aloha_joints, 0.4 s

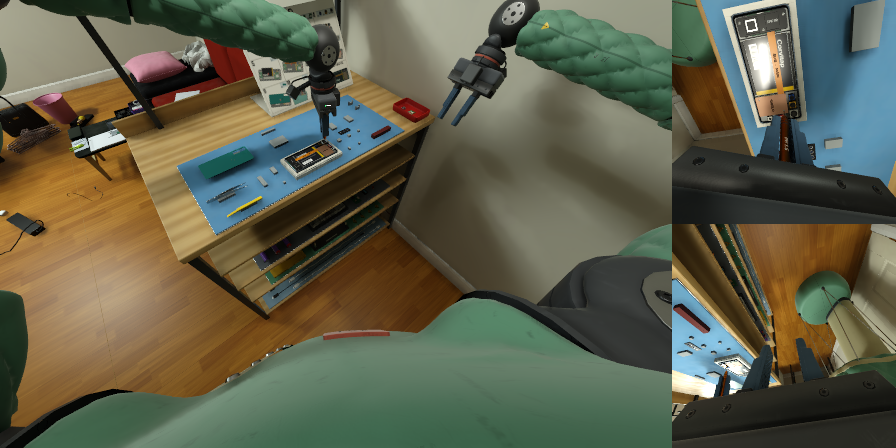R joints 75 79 -69 111 -61 93 -81, 614 -455 157, -21 45 -87, -91 -41 0, 34. L joints 111 10 -117 94 110 -67 167, 747 -137 85, 0 0 -100, 100 3 0, 12. Torso joints 578. Base. Camera 131 -23 504, 54 -13 -83, -24 -97 0
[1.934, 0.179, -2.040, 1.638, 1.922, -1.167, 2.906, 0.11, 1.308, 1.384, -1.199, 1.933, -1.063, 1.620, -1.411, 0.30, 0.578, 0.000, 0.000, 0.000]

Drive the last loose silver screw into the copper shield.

[1.899, 0.193, -2.004, 1.638, 1.881, -1.197, 2.507, 0.00, 1.307, 1.383, -1.199, 1.932, -1.063, 1.619, -1.412, 0.30, 0.578, 0.000, 0.000, 0.000]
